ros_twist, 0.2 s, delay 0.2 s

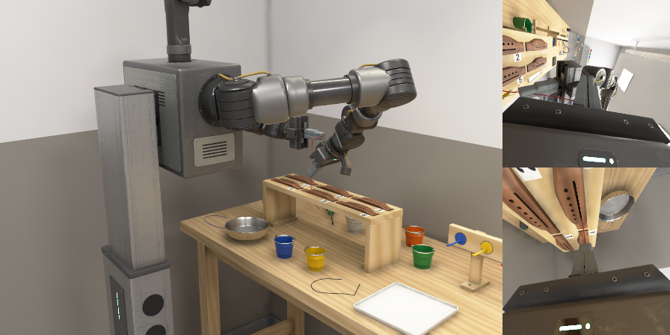R 489 -29 238, -10 70 -71, -99 -14 0, 0. L 541 -8 348, 14 -99 0, 0 0 100, 0. Base. Camera -615 -1332 726, 53 80 -27, 83 -56 -2

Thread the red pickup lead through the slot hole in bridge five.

right_twist: {linear: {x: 0.005, y: -0.010, z: -0.042}, angular: {x: 0.00, y: 0.00, z: 0.00}}
right_gripper: {position: 0.000}
left_twist: {linear: {x: 0.001, y: 0.000, z: -0.042}, angular: {x: 0.00, y: 0.00, z: 0.00}}
left_gripper: {position: 0.000}
cmd_vel: {linear: {x: 0.000, y: 0.000}, angular: {z: 0.00}}
